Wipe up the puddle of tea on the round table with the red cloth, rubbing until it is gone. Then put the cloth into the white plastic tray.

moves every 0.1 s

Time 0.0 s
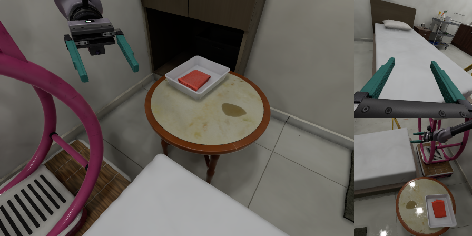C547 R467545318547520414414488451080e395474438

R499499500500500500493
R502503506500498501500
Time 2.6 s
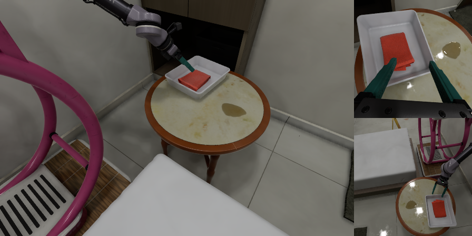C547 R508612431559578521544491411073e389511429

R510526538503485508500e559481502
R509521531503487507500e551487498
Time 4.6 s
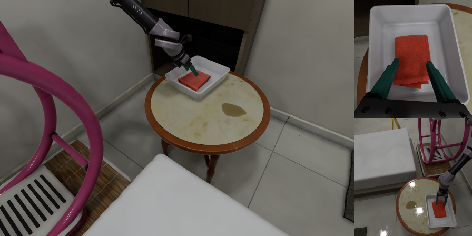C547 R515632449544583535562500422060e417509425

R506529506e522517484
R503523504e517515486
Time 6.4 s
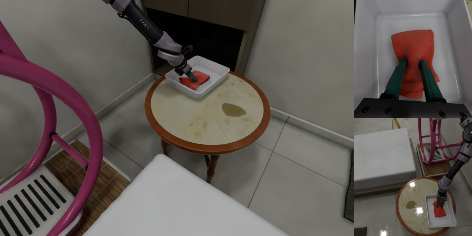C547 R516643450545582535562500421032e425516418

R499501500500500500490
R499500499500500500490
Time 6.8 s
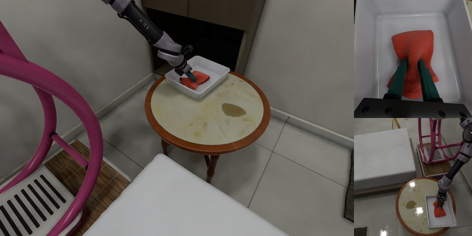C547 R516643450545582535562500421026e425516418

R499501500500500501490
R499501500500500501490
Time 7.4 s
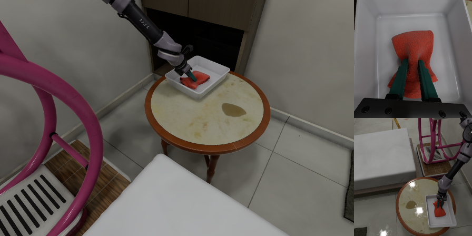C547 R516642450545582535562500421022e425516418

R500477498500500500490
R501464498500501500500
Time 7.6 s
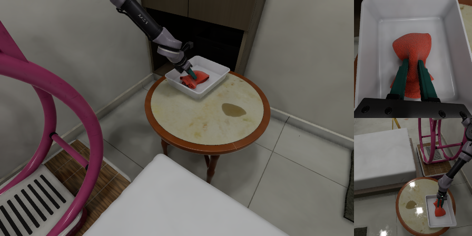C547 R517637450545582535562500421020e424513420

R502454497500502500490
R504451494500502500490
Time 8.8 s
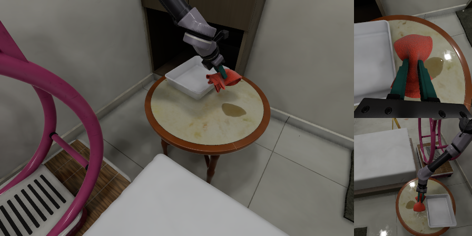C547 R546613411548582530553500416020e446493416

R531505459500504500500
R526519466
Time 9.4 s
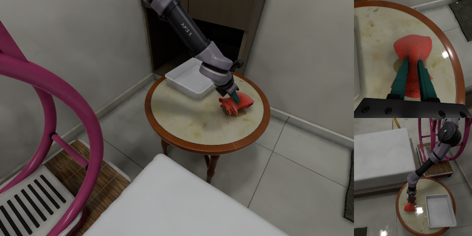C547 R558633395549582529549500413020e460510396

R508531488e518519465
R505523492e512515473
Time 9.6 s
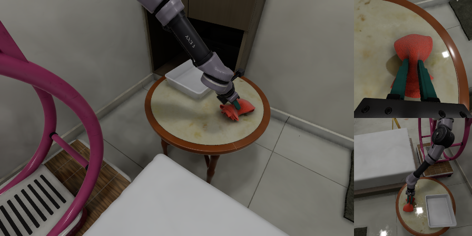C547 R560638393550582529549500413020e464514388

R502516497500501500500e506512481
R500508500e503507490
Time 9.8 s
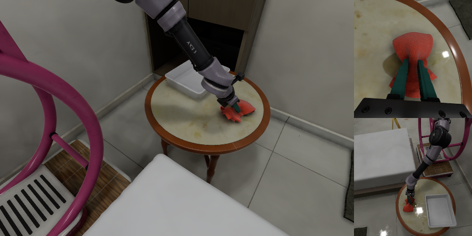C547 R561642392550582529549501413020e465517384

R499503500
hold
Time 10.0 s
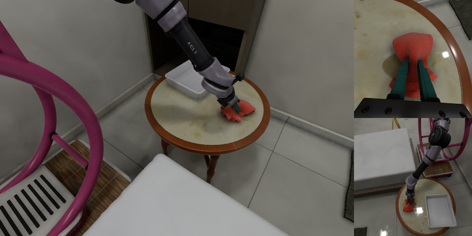C547 R561642392550582529549501413020e466517384

hold
R502502507
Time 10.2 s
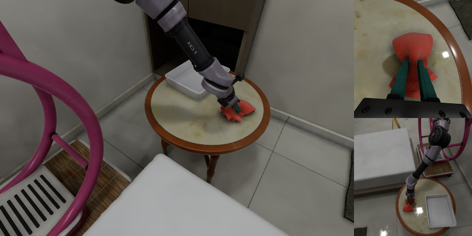C547 R561642393550582529549501413020e466517384

R503502515
R490501522
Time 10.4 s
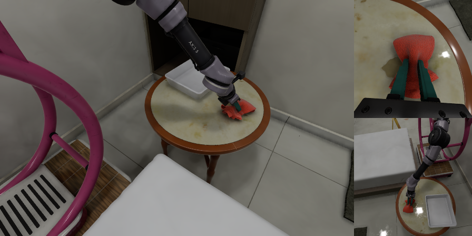C547 R562643396550582528549500413020e466518383

R475501525
R468502512
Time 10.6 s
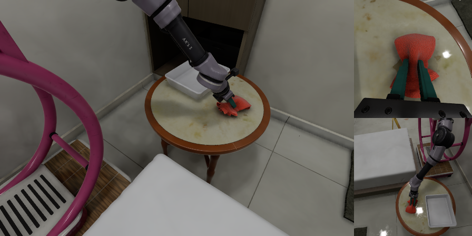C547 R558643400550582528549500413020e463517388

R470501494
R488501477
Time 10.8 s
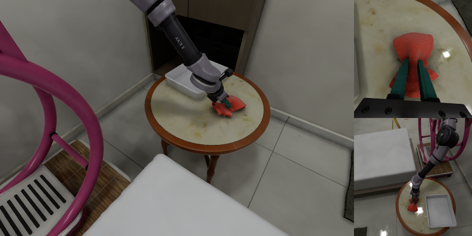C547 R551643399551581529549500413020e459515393

R510502469
R526502469
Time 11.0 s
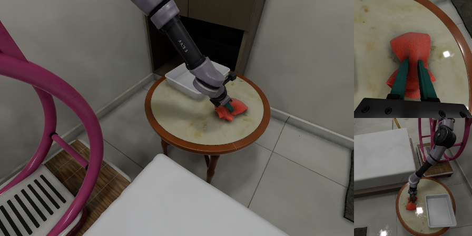C547 R555643392550582529549501413020e462516390

R533501478
R533501496
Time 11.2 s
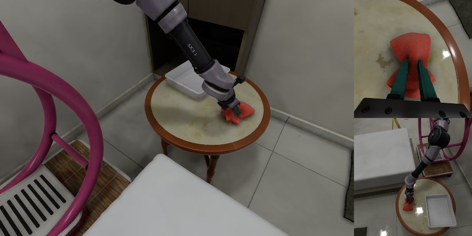C547 R562643389549582529549501413020e466517383

R527501514
R508500527499500499500
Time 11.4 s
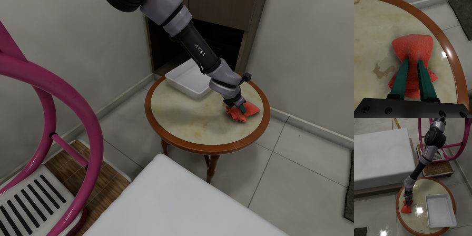C547 R567643393550582528549501413020e468520377

R488500534
R473500535
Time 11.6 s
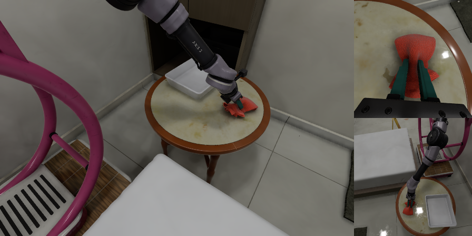C547 R564643400550582528549500413020e466520380

R465501527
R459501516
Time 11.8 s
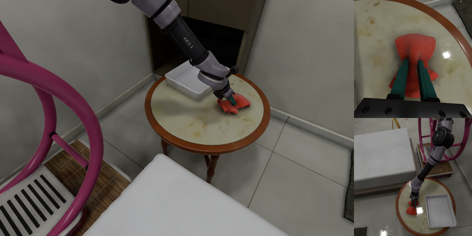C547 R557643405551582528549500413020e462518388

R458501504
R471501485
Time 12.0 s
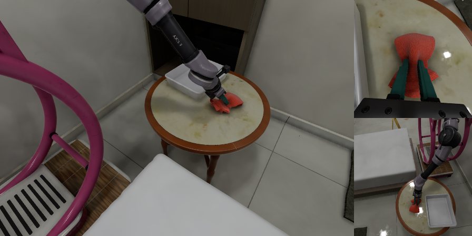C547 R549643405551581529549500413020e457516396

R487501469e507492499
R505501462e521494482
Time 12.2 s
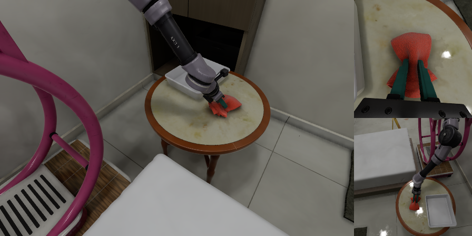C547 R548643398550581529549501413020e457515396

R519501465
R530501470
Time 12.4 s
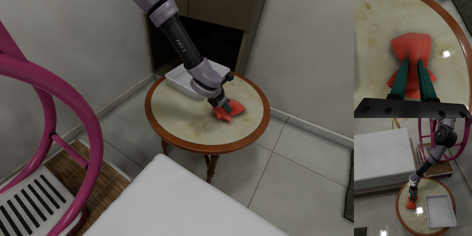C547 R551643393550582529550501413020e462514391

R536501476
R538501489
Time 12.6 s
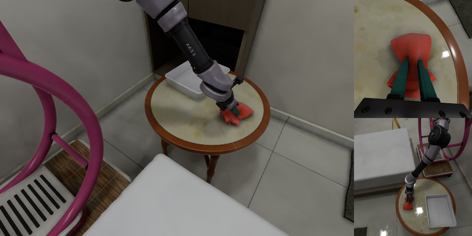C547 R559643388549582529550501413020e467516383

R535501503
R519500519
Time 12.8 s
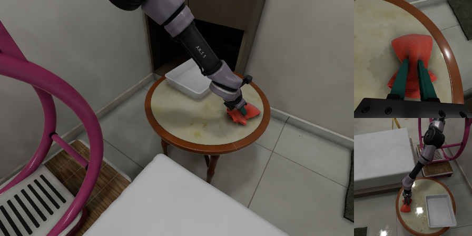C547 R568643389549582529549501413020e470519376

R501500532
R483500538
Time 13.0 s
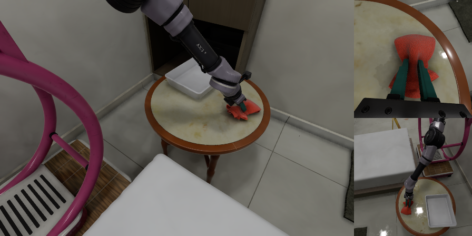C547 R567643396550582528549500413020e469520376

R472501533
R464501526
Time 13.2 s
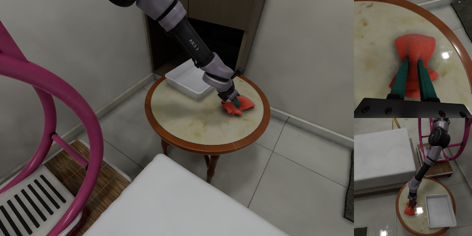C547 R561643403551582528549500413020e465519383

R459501518
R460501503
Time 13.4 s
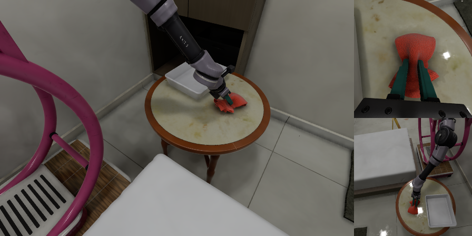C547 R553643406551581528549500413020e460516391

R466501487
R486501472
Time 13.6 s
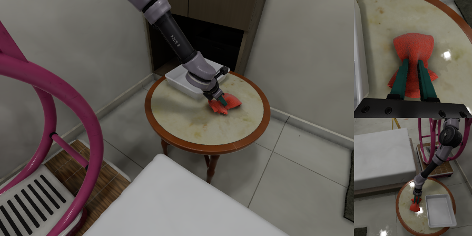C547 R547643402550581529549500413020e456515397

R506501465
R522501465e526499470
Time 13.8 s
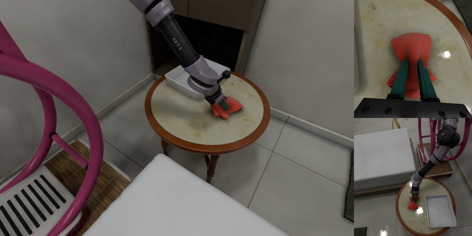C547 R550643395550582529550501413020e459515394

R531501472e529501463
R536501485
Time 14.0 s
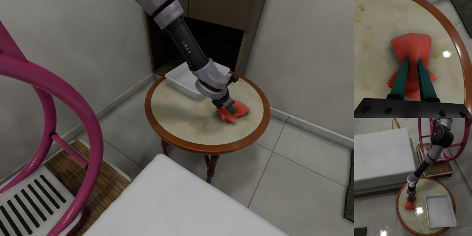C547 R557643391550582529550501413020e465515387

R533500500
R515498517
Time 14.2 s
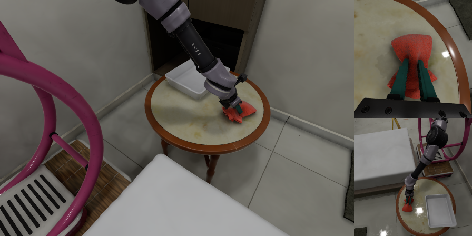C547 R564643392549582529549501413020e468516380

R495494528
R488478526
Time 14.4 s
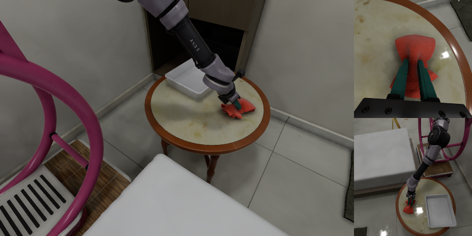C547 R562642397550582528549500413020e467516383

R490462515
R493451510
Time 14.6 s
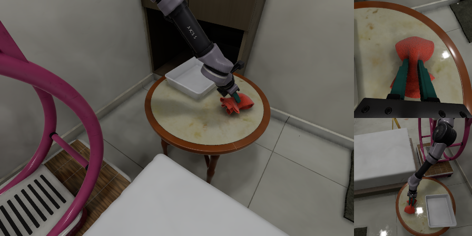C547 R560632400550582528549500413020e466508390

R494451506
R496460503
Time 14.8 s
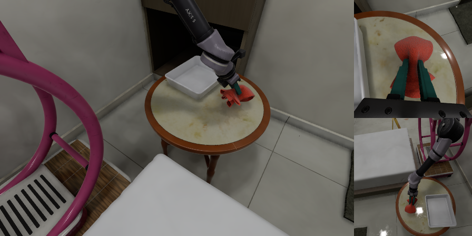C547 R559622401550582528549500413020e465499396

R497472501
R498485501
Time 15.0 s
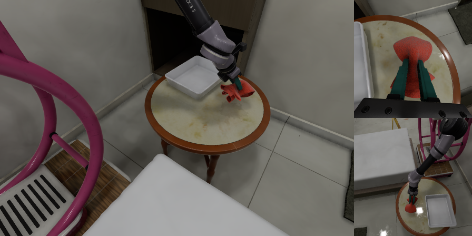C547 R559618402550582528549500413020e465493399

hold
hold
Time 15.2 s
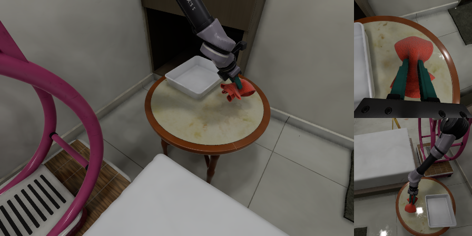C547 R559617402550582528549500413020e465492400

hold
hold
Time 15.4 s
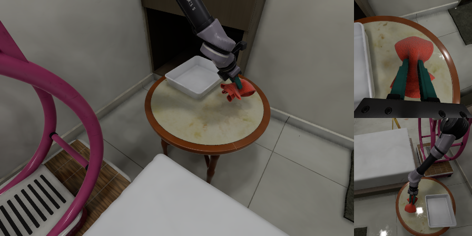C547 R559617402550582528549500413020e465492400

hold
hold
